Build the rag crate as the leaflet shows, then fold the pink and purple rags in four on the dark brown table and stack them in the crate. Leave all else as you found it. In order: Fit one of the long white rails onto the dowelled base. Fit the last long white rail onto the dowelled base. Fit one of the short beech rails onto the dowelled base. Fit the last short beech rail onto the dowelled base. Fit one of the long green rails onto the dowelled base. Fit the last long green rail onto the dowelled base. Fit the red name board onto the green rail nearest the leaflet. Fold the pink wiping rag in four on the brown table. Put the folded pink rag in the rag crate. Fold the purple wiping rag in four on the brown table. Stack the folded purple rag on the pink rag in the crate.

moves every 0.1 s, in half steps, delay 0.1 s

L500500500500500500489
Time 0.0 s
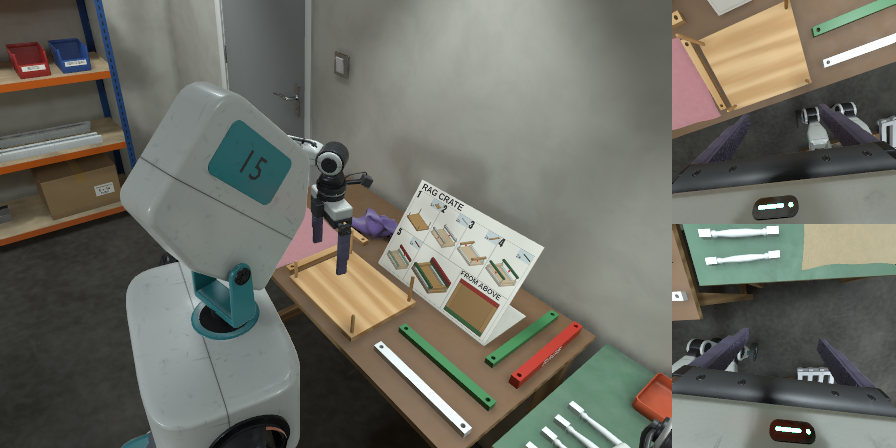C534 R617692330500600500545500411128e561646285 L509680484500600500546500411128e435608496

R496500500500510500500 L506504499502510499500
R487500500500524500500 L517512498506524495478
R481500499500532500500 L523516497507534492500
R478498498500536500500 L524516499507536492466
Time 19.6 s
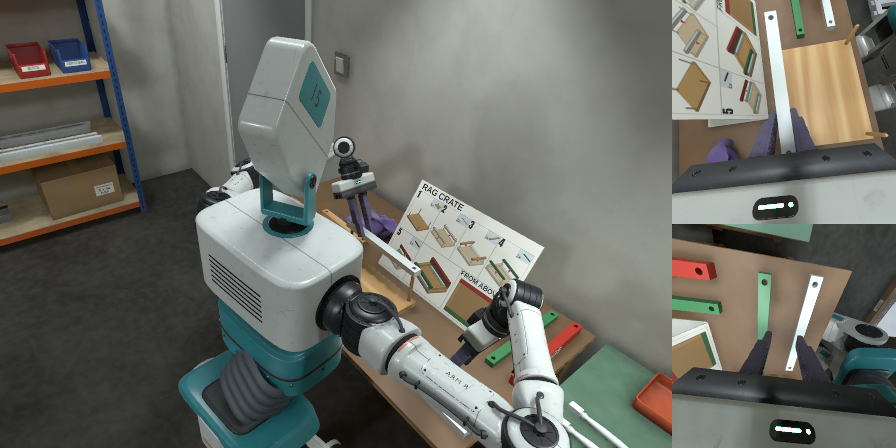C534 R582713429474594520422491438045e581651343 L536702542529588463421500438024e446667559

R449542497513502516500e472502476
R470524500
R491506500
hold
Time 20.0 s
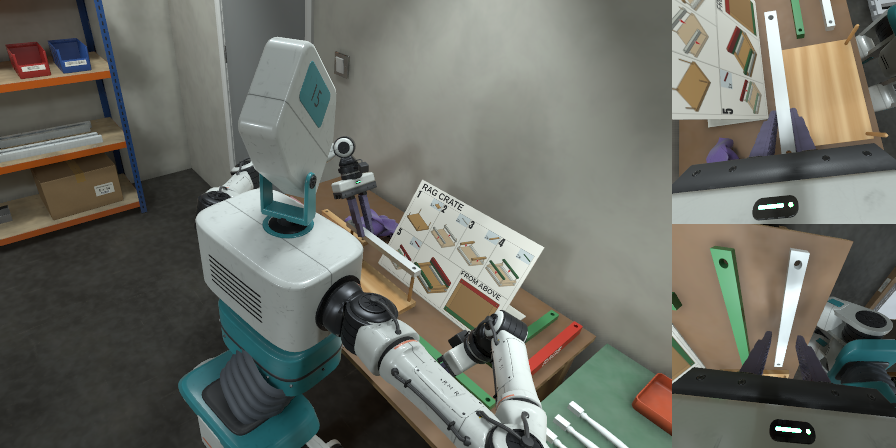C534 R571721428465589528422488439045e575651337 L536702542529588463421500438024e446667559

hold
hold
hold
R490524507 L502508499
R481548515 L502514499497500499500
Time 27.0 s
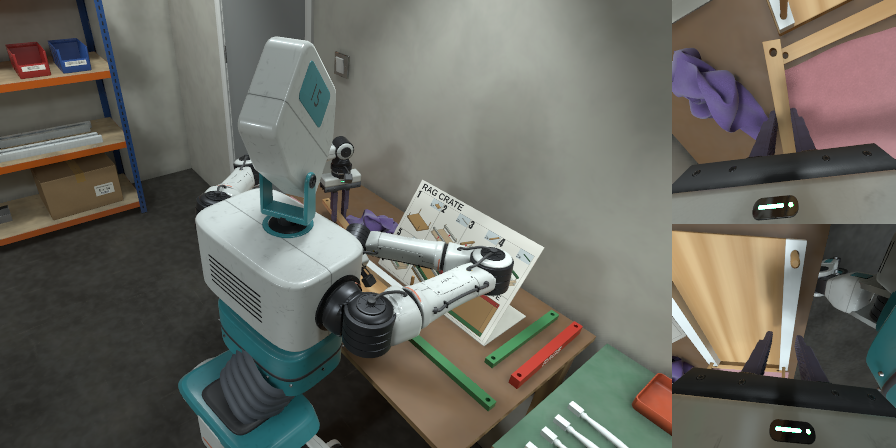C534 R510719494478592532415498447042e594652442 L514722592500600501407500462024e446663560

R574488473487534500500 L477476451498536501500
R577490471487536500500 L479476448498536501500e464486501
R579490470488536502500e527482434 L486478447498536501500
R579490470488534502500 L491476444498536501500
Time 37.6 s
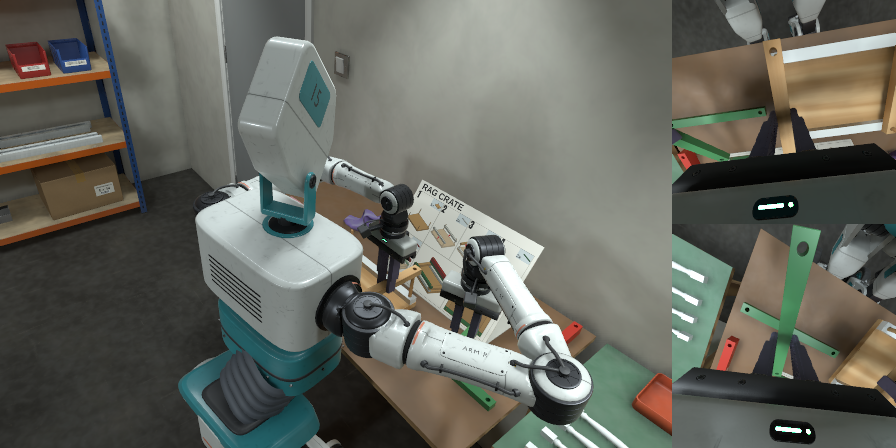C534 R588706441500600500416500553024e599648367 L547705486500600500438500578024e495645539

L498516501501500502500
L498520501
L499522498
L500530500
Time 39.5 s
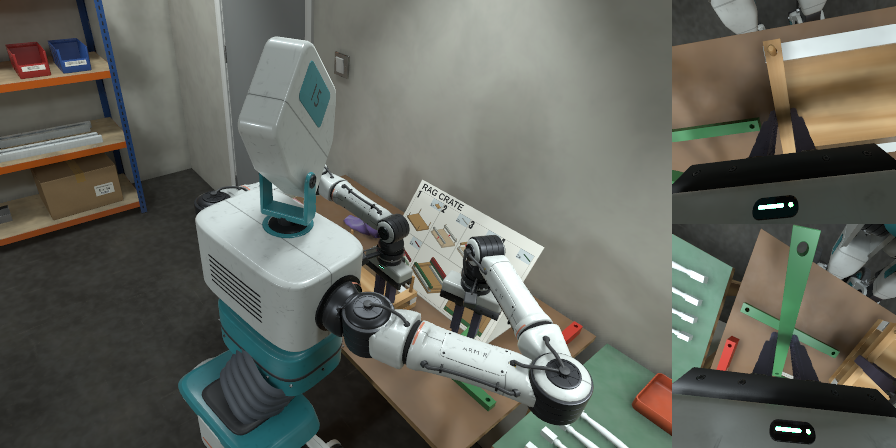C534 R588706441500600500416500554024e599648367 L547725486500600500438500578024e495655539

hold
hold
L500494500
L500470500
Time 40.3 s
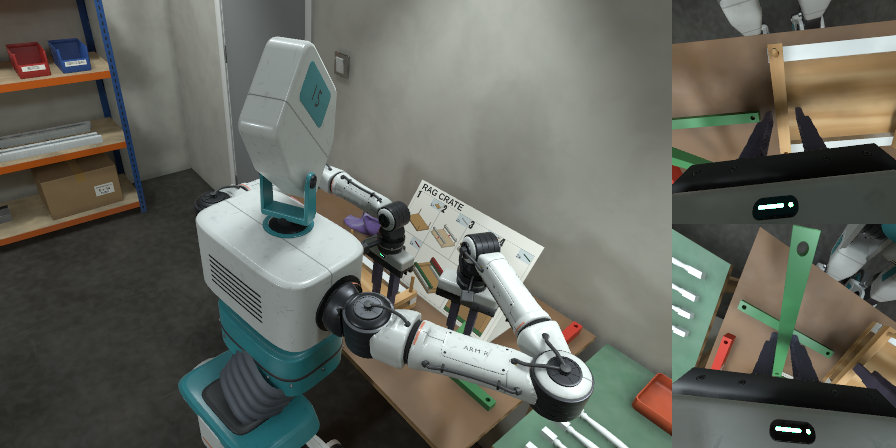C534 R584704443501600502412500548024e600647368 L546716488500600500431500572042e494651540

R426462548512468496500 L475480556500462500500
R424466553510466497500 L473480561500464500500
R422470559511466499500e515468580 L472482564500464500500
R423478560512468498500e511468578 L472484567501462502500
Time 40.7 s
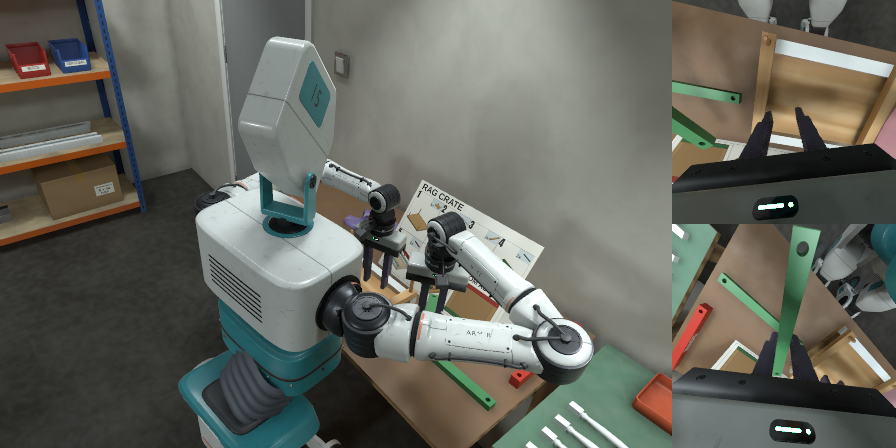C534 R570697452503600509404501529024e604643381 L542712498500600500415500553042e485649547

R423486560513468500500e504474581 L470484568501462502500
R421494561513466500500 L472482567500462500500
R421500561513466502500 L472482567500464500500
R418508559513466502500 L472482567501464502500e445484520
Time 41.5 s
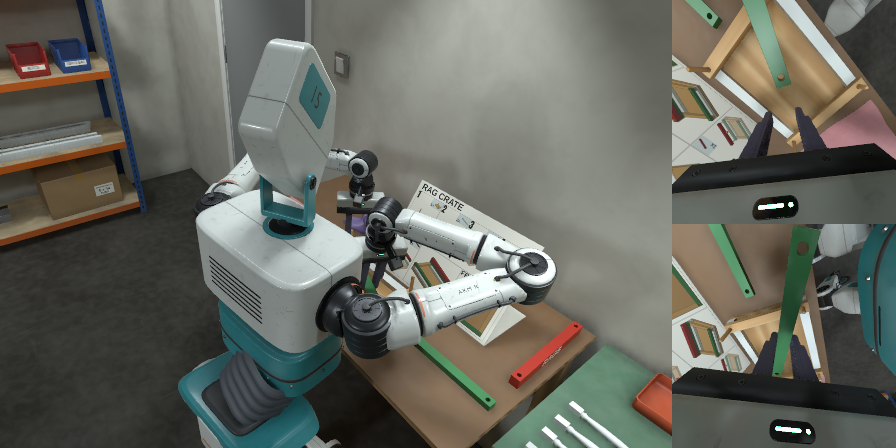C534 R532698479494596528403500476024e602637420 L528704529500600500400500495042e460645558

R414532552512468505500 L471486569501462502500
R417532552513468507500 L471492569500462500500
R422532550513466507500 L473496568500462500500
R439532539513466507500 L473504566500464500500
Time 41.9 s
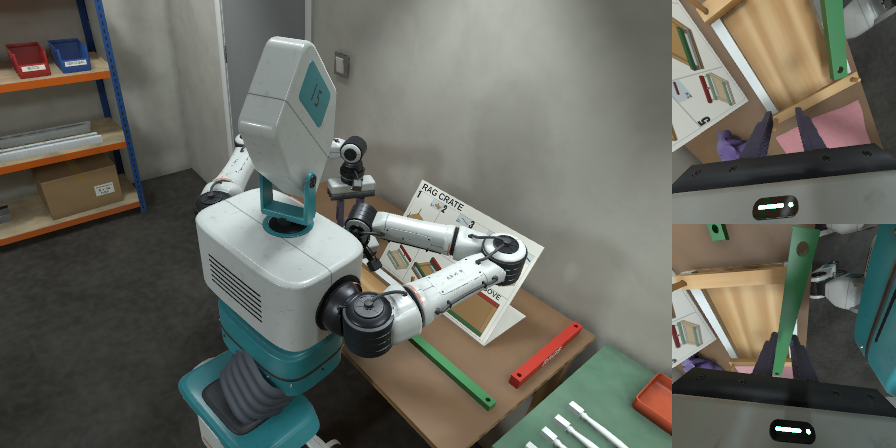C534 R514705490483593533412500453024e596641438 L522701545500600499406500467042e450644560

R458532528511470508500 L476510562501464502500
R479520516507482505500 L477520559503464501500
L480526553502466499500
L487518532500480500500
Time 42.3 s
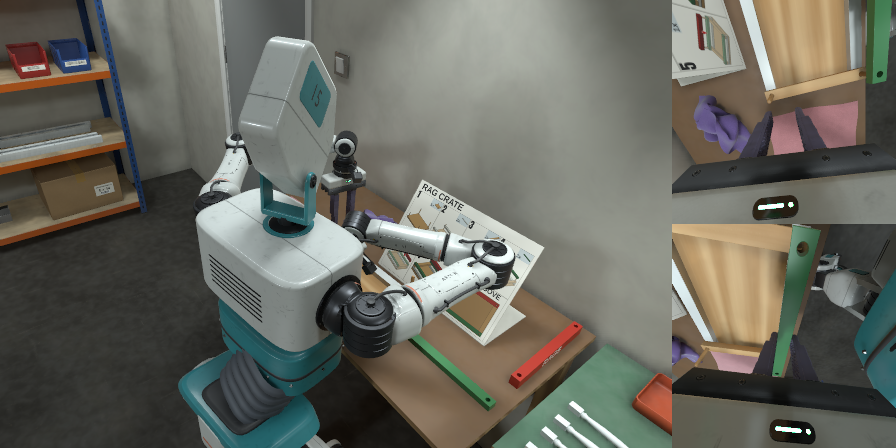C534 R506710495473590535422500438024e593649443 L517704558500600500418500443042e443646560

R501500502500500500500
L500500500
hold
hold
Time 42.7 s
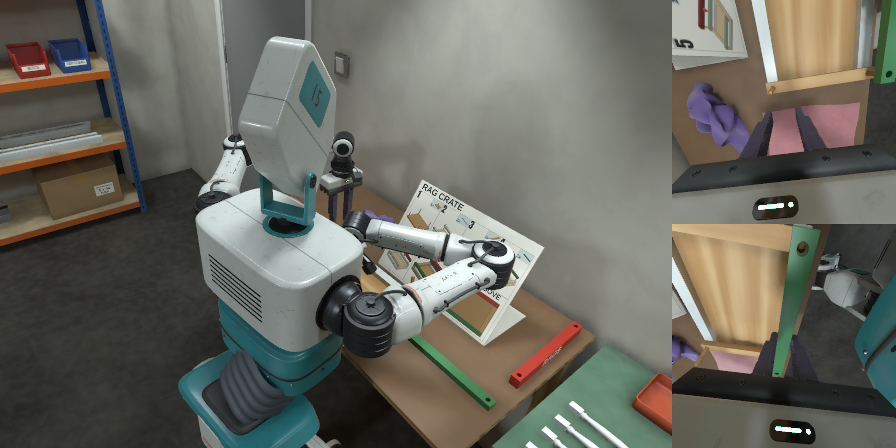C534 R506710496473590535422500438024e593649443 L516706561500600500421500438042e441647560

R502508499
R502516499498500501500
R500524500
R500528500
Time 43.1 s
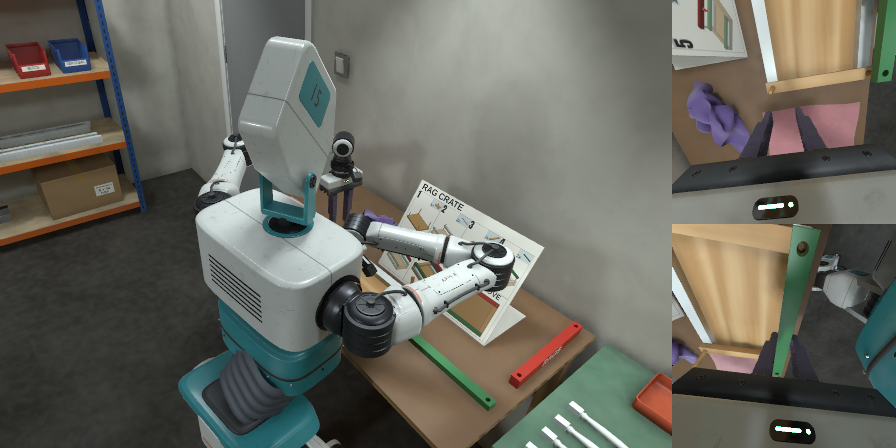C534 R506712496473590534422500438024e593650443 L515706561500600500421500438042e441647560

R499528498
R499526498
R500516500
hold
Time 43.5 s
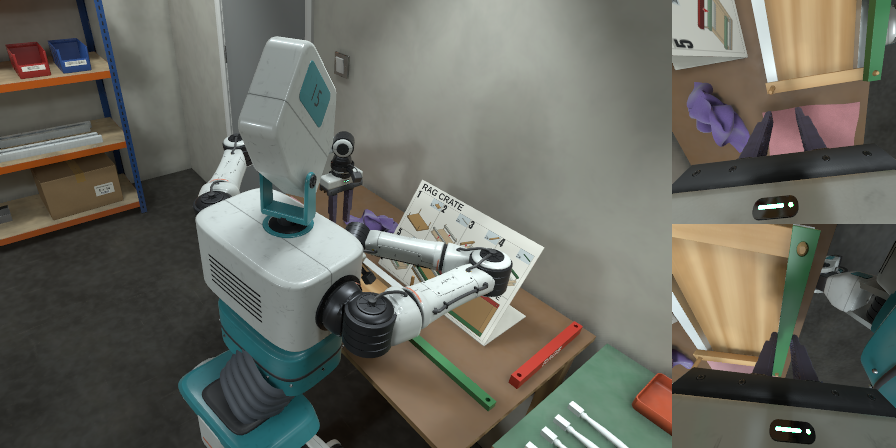C534 R506718496472590534422500438024e593654443 L515706561500600500421500438042e441647560

hold
R502502499499500498518
hold
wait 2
R500500500
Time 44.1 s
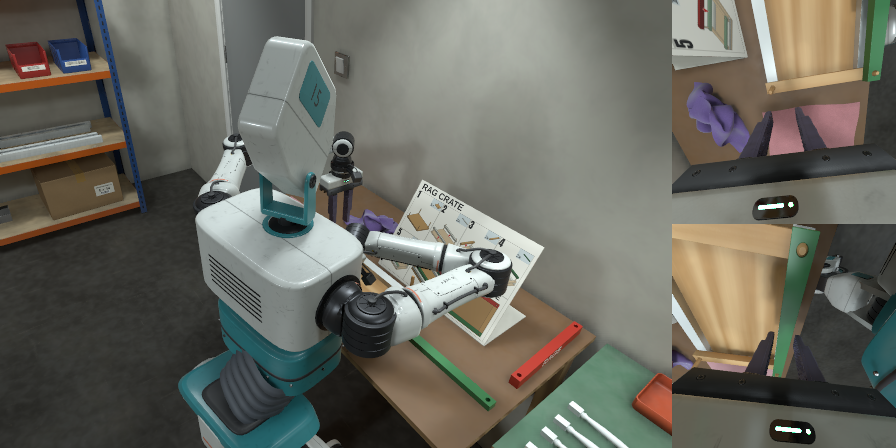C534 R506719495473590534422500438042e593654443 L515706561500600500421500438042e441647560

hold
R498494501e499488503
R500470500
R502444499497504499500 L503498496
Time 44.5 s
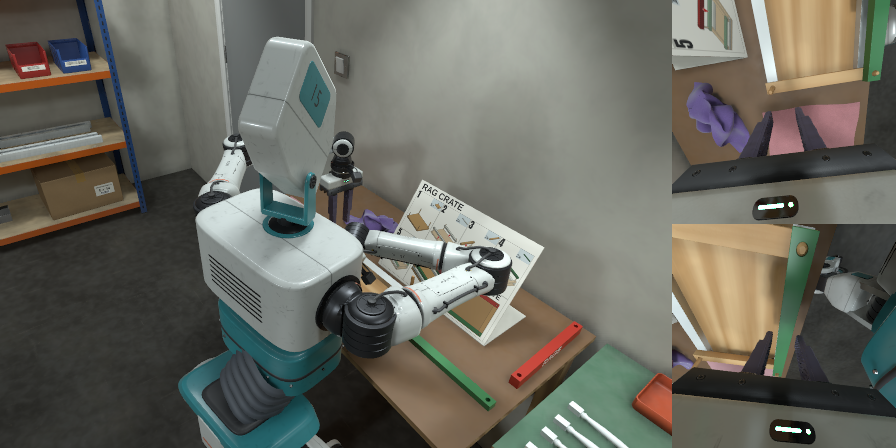C534 R506718496473590534422500438042e593653444 L515706561500600500421500438042e441647560

R503444494488514499500 L515486472498500496500
R507456487481522499500 L529476444495500496500e520486499
R511462478478528498500 L542478424493500495500e535484498
R514464470477530499500 L549486412490500494500
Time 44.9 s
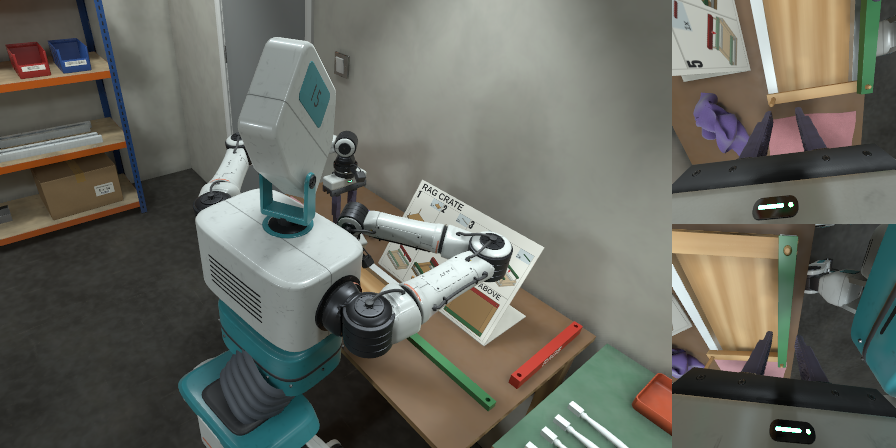C534 R507706493478593528415495448042e592645445 L520702553502600498421500438042e443646560

R516466462478528500500 L550496406490500494500
R523464457478528500504 L550502406492498493505
R528462449479530502500 L552508405492500493500
R530462441479530502500 L551512408492500493500e554506490
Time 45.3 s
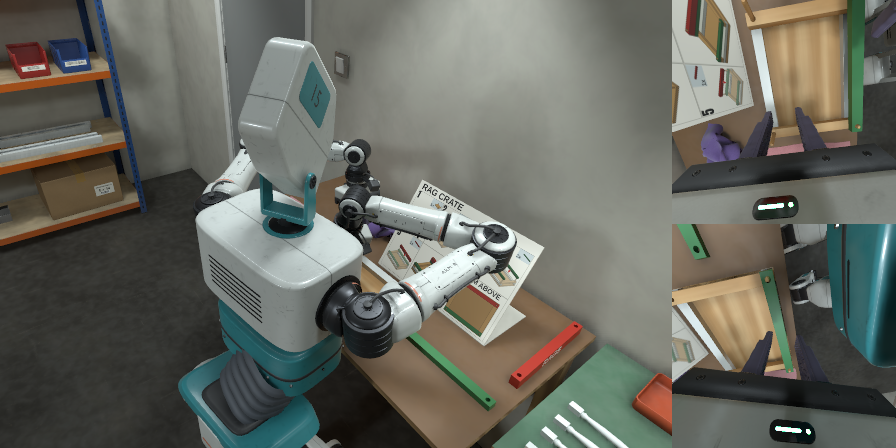C534 R511698485482597517406488470042e591638444 L531702532507599492422500438042e453645559

R539462432479530502500 L552516410490500494500e554504487
R545460427479530504500 L552516410490500494503
R554462422481528503500 L552518410492500493500
R566466423483528502500 L552520410492500493500
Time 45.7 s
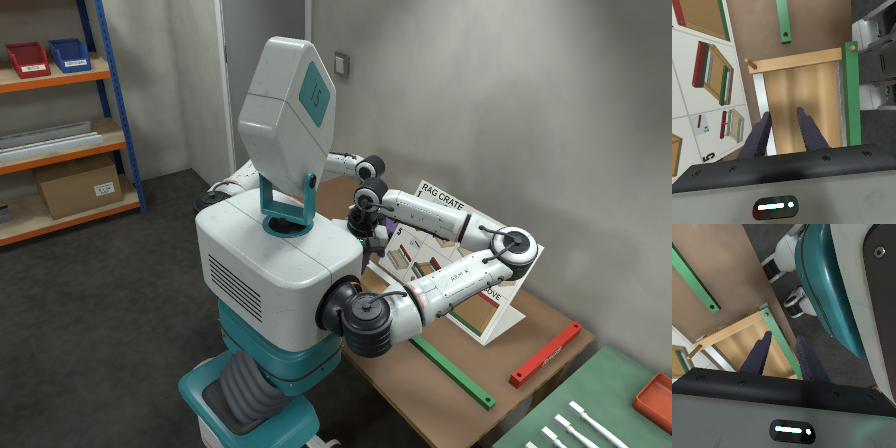C534 R518691472482598507402483491046e597634433 L541705515510598486422500438047e466647556

R576470429487526500500 L552520410492500493500
R585476438488524499503 L555520411492500493500
R595486448492522497500e517514385 L555520411492500493500e559512467
R600494459494520497500e510520389 L554520413491500491500e558512463
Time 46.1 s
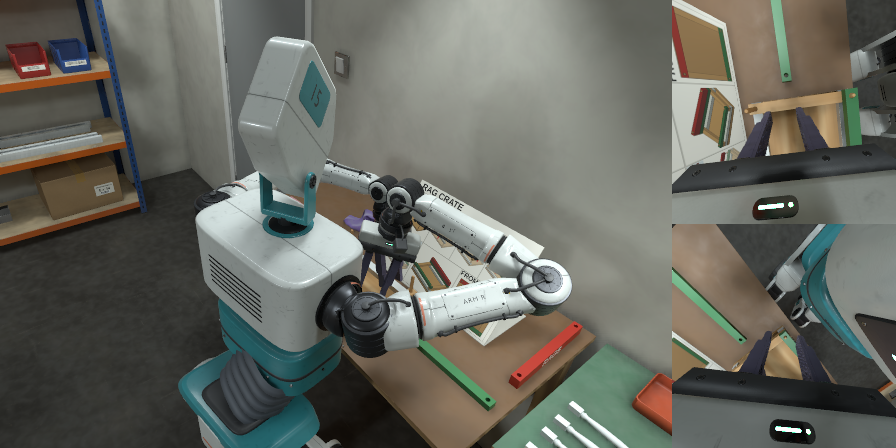C534 R537683455482598501403482515046e604635410 L554710493515597480422500438045e480651550

R604502471495518496500e502526404 L554518413491500491500e556516460
R608508482495516496496e497528420 L556520412492500493500e553520454
R610514490497516495500 L558524416492500493500e554520452
R611518496499516494500 L557528419492500493500
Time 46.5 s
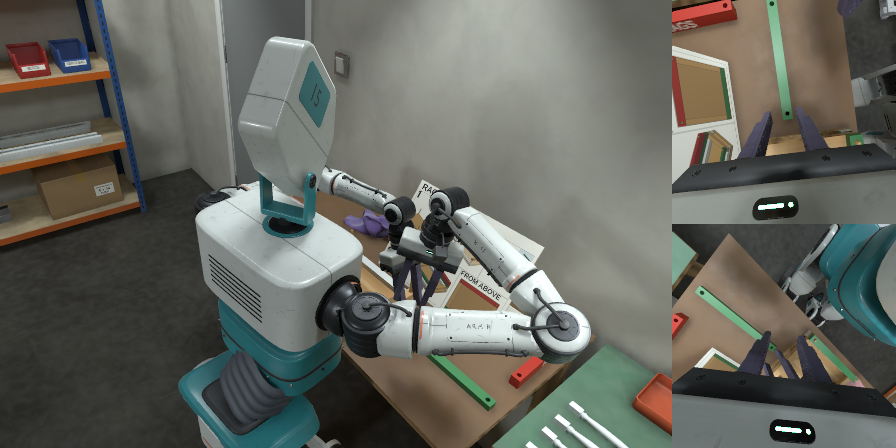C534 R559684449484599501405484529049e605640388 L566714473520594474422500438045e493654541

R611520501499516494500 L549534429491500491500
R611522505498516492500 L539536446491500491500
R610528508498516492500e496508479 L521524471
R609530511499514494500 L507508492
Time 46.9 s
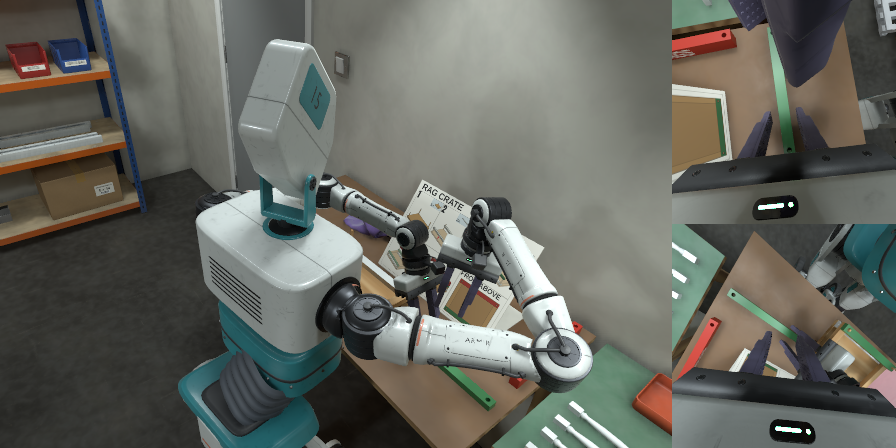C534 R582688449487599502409488540045e603646379 L575722459524592468421499438045e502660531

R608532512499514494500
R607534514499514494500
R608536516501514493500
R606538517500514491500
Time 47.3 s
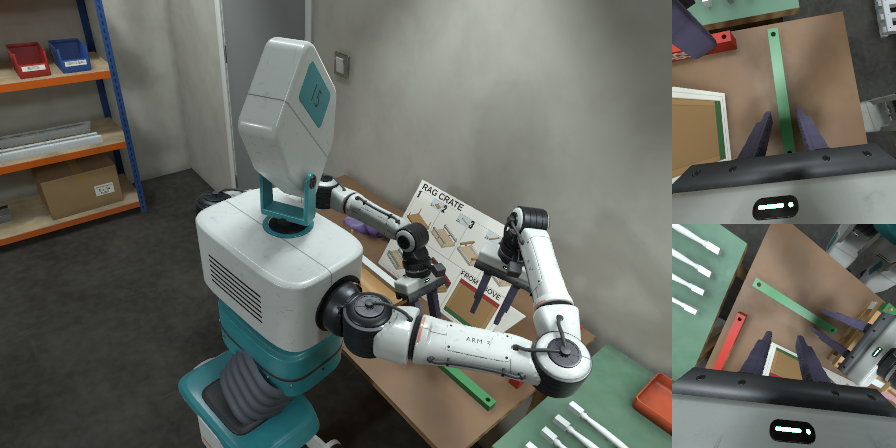C534 R602693451489599502413490549045e603647378 L576722459525592468422500438045e502660530

R605540515498516492500
R604542518499516494500
R603546516499516494500
R603548516498516492500
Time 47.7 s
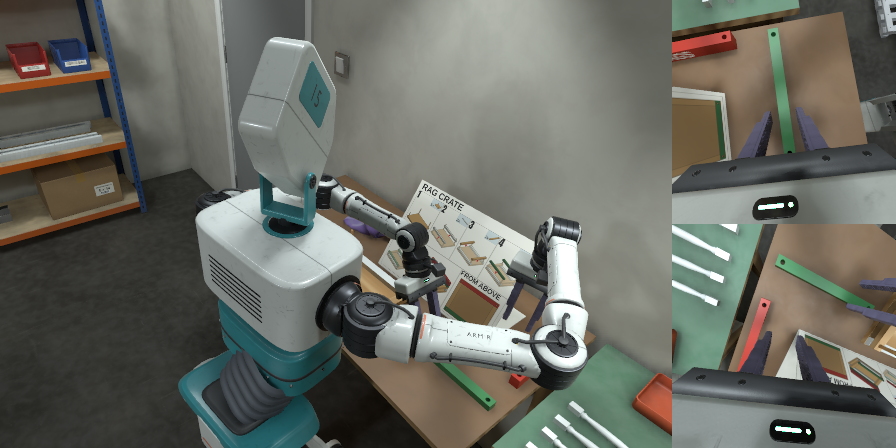C534 R624701455492600502420493559045e605650384 L575722459525591468422500438045e502660530

R601552517498518492500
R594558516497520490500
R581564512497522490500
R563562508497522490500
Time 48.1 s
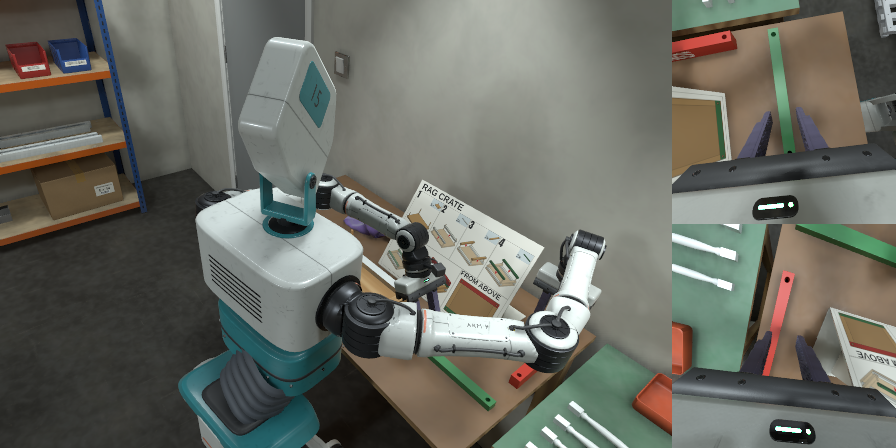C534 R647714459497600501430497571045e606652395 L576722459525591468422500438045e502660530

R536540504
R514516502497504495500
hold
hold
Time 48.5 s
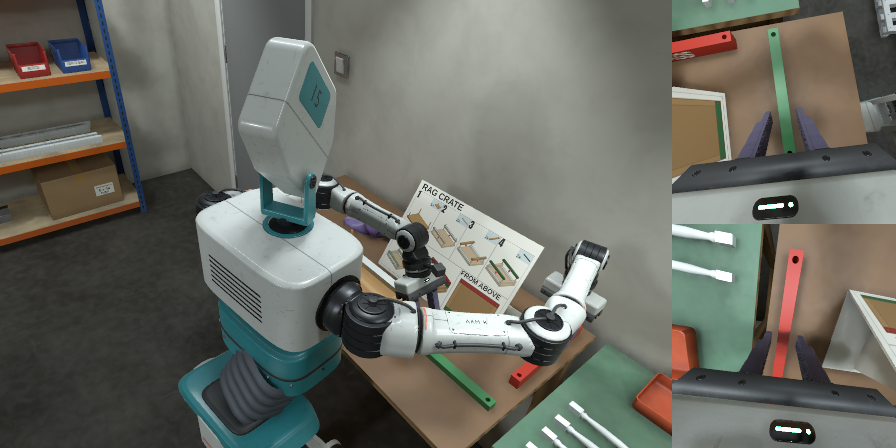C534 R653720460500600500436500577045e607655401 L575722459525591468422500438045e502660530

hold
hold
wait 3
R502528499 L507524492
R502554499 L514548484
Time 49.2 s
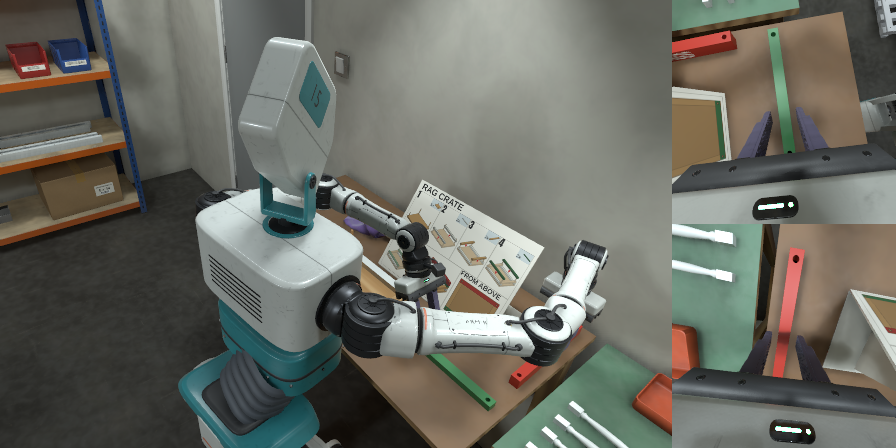C534 R653720460500600500436501577045e607655401 L575722459525591468422500438045e502660530

R500562500 L517556480
R500550500 L514546484
R500528500 L506526490
hold
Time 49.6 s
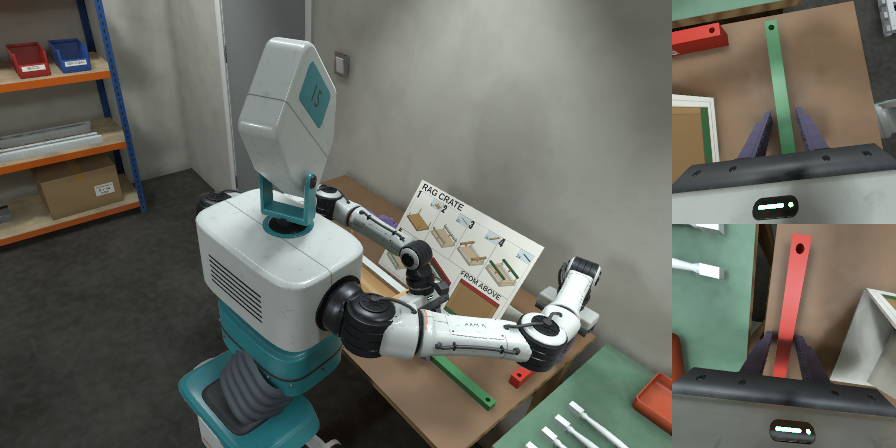C534 R653732459500600499436501577045e606660401 L579732455525592468421500438045e505666526

R498500501
R498500501501500502467 L500500500500500500467
Re500490500
R500500500500500500500 L500500500
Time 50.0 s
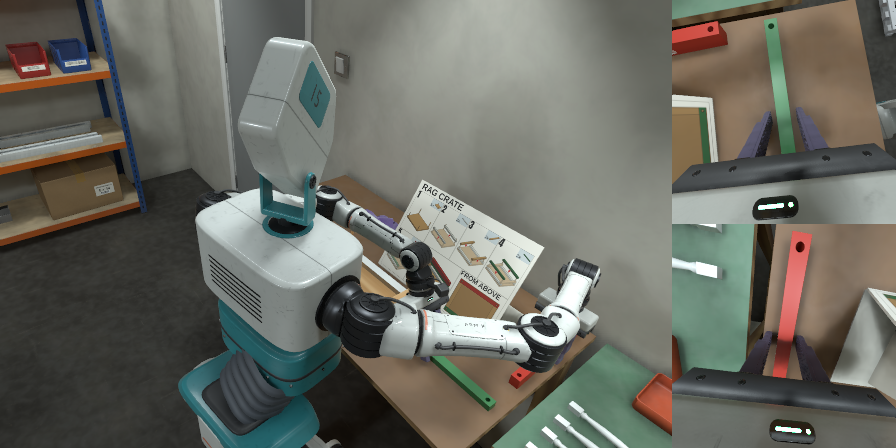C534 R653733459500600500436500577045e606660401 L579733455525592468422500438045e505667525

hold
hold
hold
hold
hold
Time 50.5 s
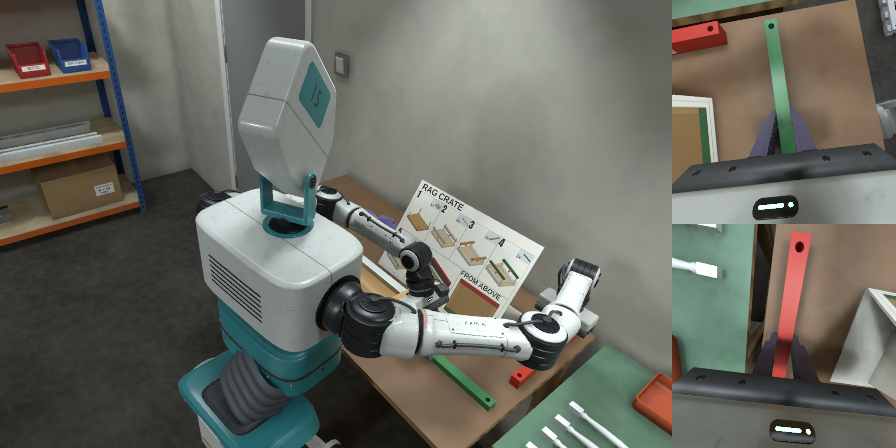C534 R653733459500600500436500577024e606659402 L579733455525591468421500438024e505667525

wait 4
R497470499502496499500 L496470497
R493442495503492501500 L487442493
R472432476507482501500 L458434484
R448440457509470500500 L432440481e483462532
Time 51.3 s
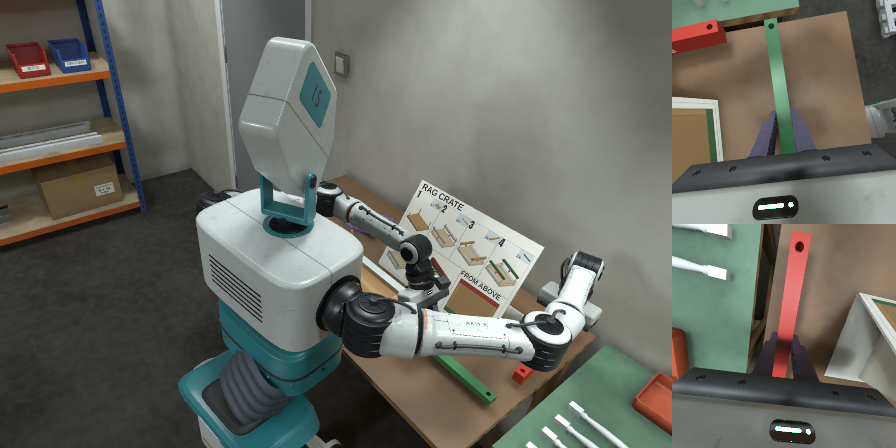C534 R653727459500600501434499575024e607656399 L578727454525592468422500438024e505664526

R434444442510466502500 L423440508
R426446437509468504500 L429442541
R423448434509468504500 L447452575
R422448437510466506500 L463460594
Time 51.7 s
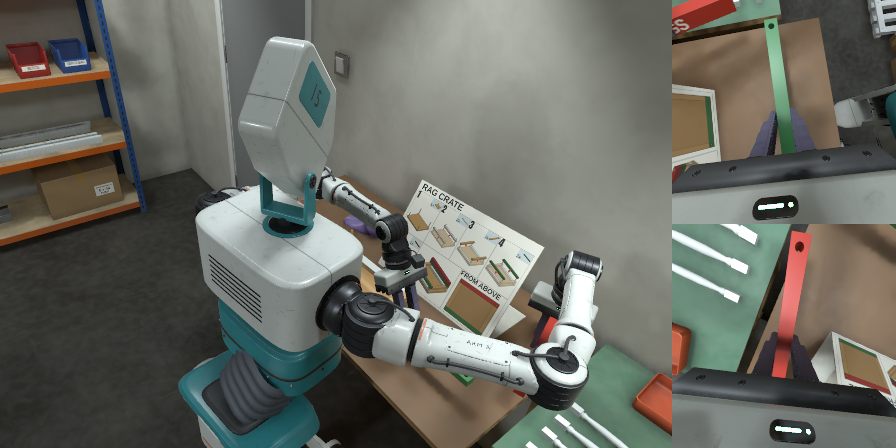C534 R640715448500600508418495558024e603653377 L563714456526591469422501438024e498656536

R419450445508466507500 L475470603
R416456460508464507500 L478476609e429488550
R418470493508462507500 L478482609
R419484526508464507500 L475486608
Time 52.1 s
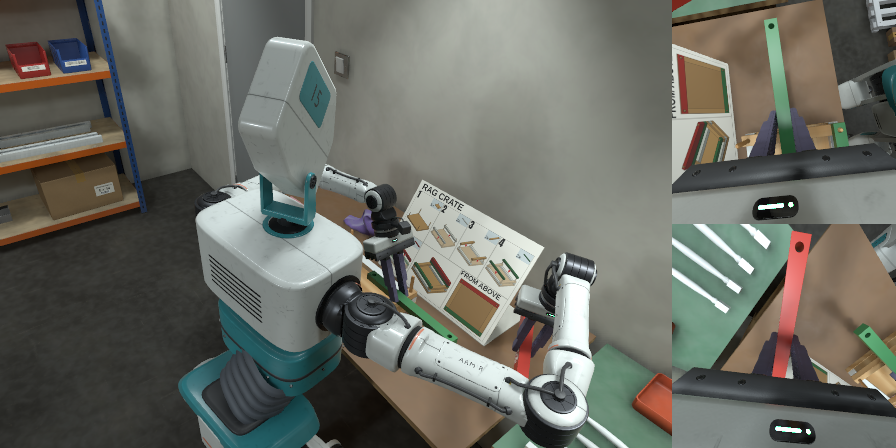C534 R620704436493599515406489531024e595651360 L556706481525591468421500438024e483654548

R427498563506466508500 L470490608
R439510586506470508500 L468490607
R450516589506474508500 L467492605
R461514577505480506500e526500559 L467494605e431498520
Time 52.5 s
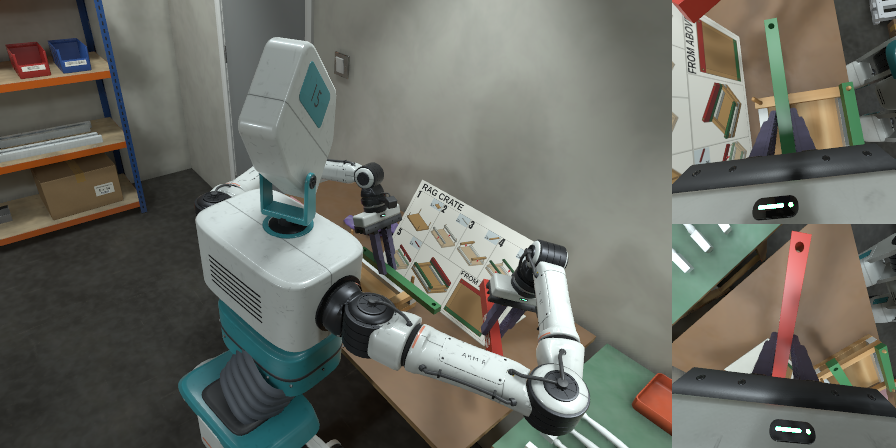C534 R606704450484597517402483507024e598652365 L549704504525591468421500438024e467655556

R477508546504488503500 L469492604e438498514
L473492604e451496510
L479500594
L487508579
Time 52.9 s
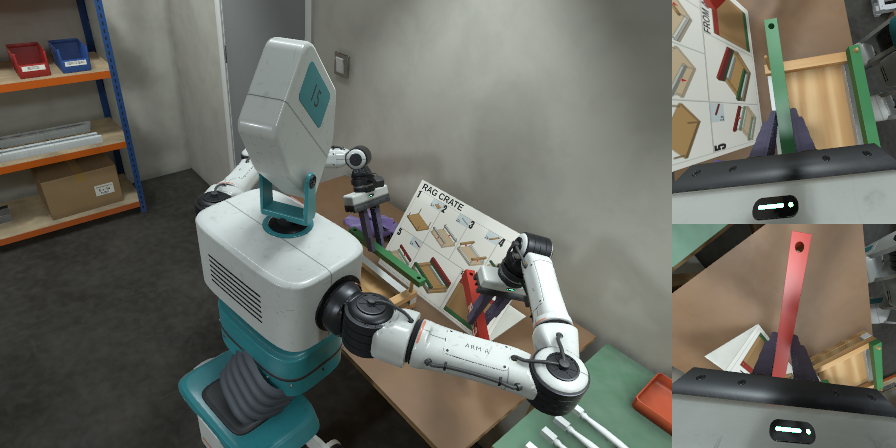C534 R602706459481597518402481499024e602652374 L543703527525591468421500438024e454654559

L495506546
R500498500 L499502516
hold
hold
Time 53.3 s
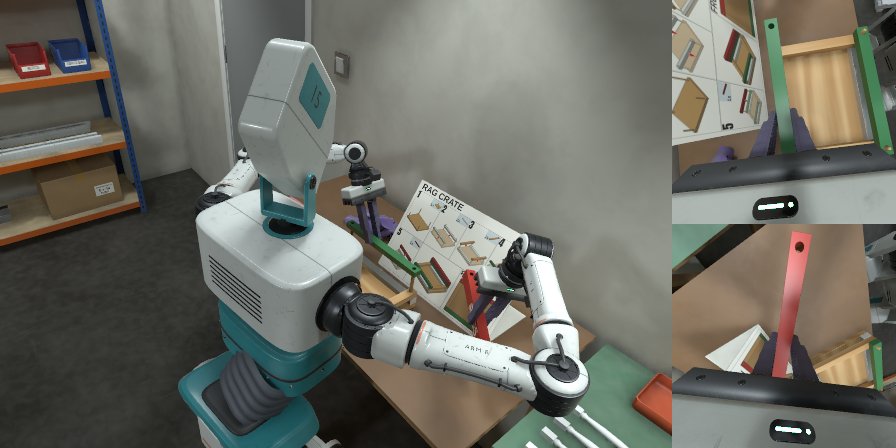C534 R602706459481597518402481499024e602652374 L542704535525591468421500438024e451655560

hold
L499500498499500498500
L501504497
L501512497
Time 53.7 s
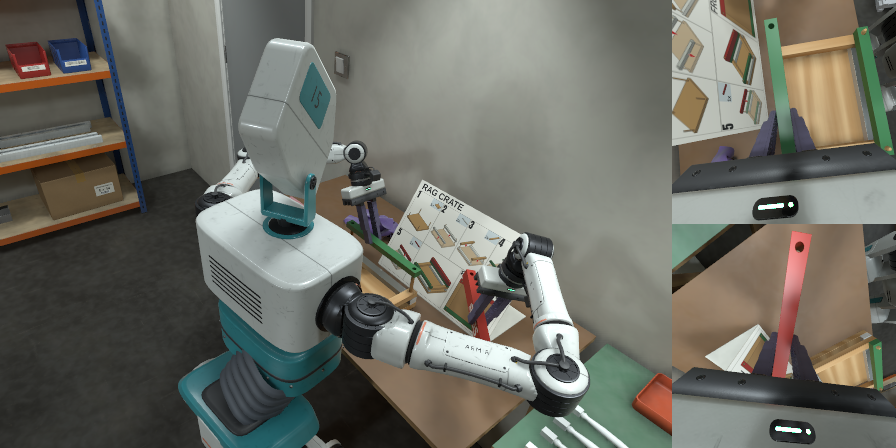C534 R602706459481597518402481499024e602652374 L541704535525591468422500438024e451655560

L501520497
L500524500
L500536500
L500556500
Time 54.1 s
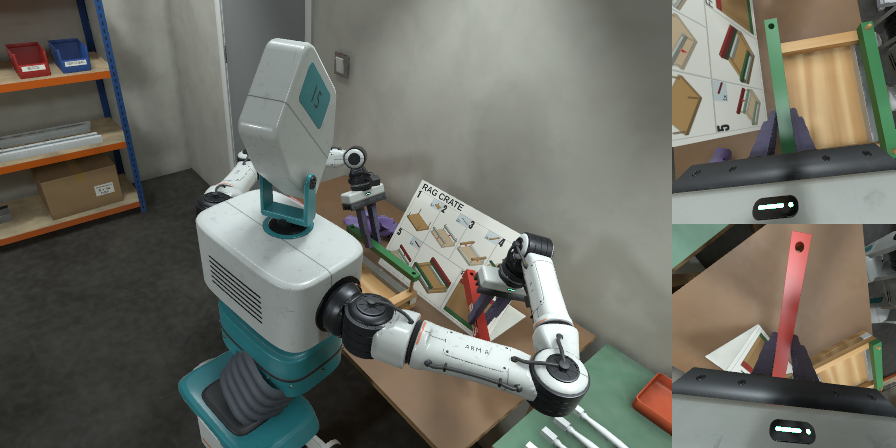C534 R602706459481597518402481499024e602652374 L542708535525591468421500438024e450657560

L500560500
L500548500
L500528500e497504499
hold
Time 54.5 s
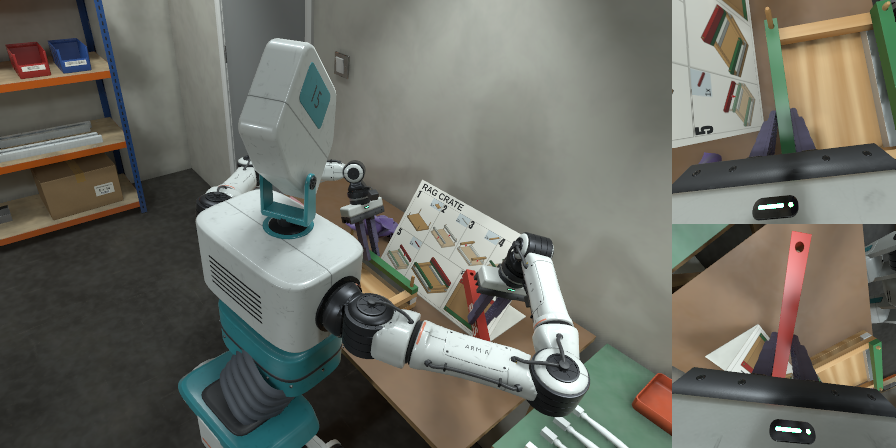C534 R602706459481597518402481499024e602652374 L542720535525591468421500438024e450663559

hold
hold
hold
R478494527499492498500 L500506500500500500518
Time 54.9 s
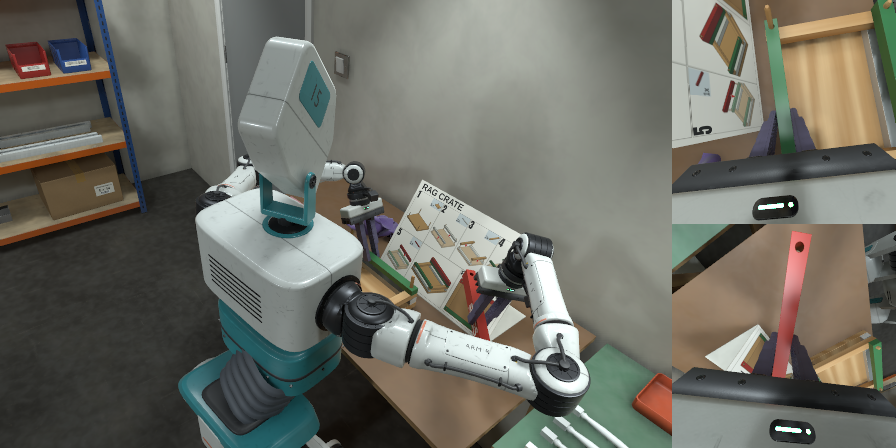C534 R602706459481597518402481499024e602652374 L542720535525591468421500438024e450662559

R453490556497486495500 L500500500
R438488575494482492500 L500476500
R433488583495478494500 L494450497503500501514
R431486583497478495500 L467446484506500503500
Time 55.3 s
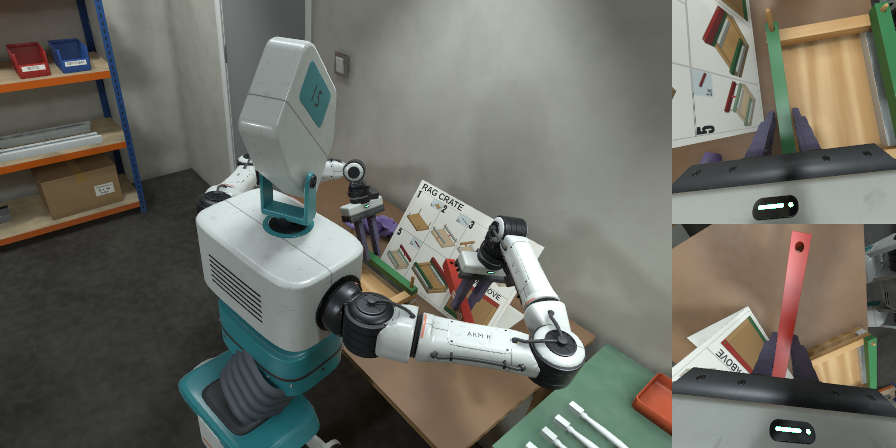C534 R591704471483598512402485488024e605651386 L542716535525591468421500438041e450661559

R431486583497480495500 L437462470508500507492
R429486584498478492500e491480613 L419476461511500508500
R431486583498478492500e481474611 L413484458512500510500
R431488583498478492500e472480611 L410490457510502511500e448480500
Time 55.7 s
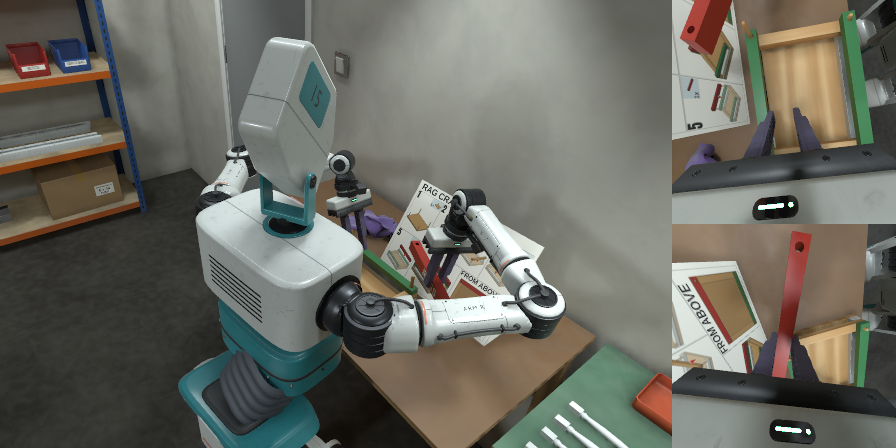C534 R578702487486599507404488475024e606649411 L530709529522594474422501438034e442656560

R431490583498478492500 L409490455507502510500e451480496
R432492585498478492500 L407492456507500510500e448482496
R432496585500478491500 L410494457509500509503
R434500586500476491500 L421494460507502510500
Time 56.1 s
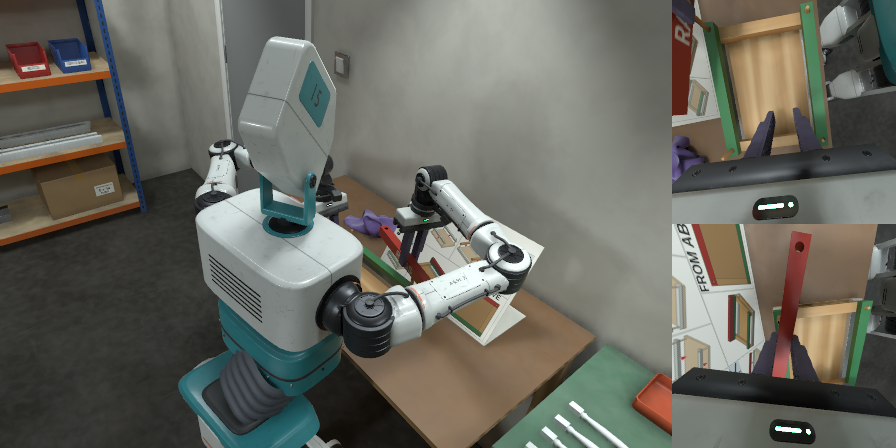C534 R561699508492600502410493457024e598644436 L508707519515597482422501438034e431652560

R437508587500476491500 L433494467506502508500
R446518578500476491500 L460496480503500505500
R458524562502476490500 L486498494500500504495
R480516535503484494500 L499500498
